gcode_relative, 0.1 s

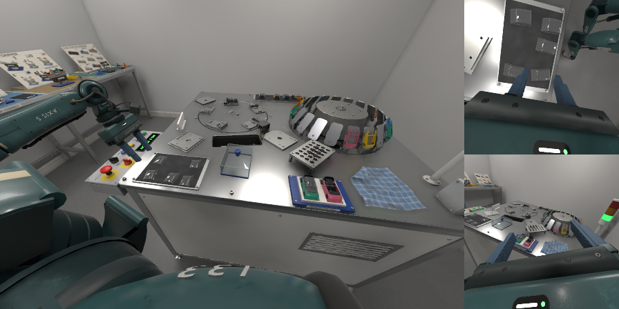R 339 -335 325, 76 65 -7, 62 -68 39, 110. L 315 510 106, 11 -35 -93, -95 -31 0, 50. Base. Head 29 40. Camera 104 41 444, 67 37 -64, 48 -88 0

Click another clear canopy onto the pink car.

T2 G91 G1 X7.6 Y-6.3 Z-0.3 A0.0 B0.0 C-4.1 S49.8
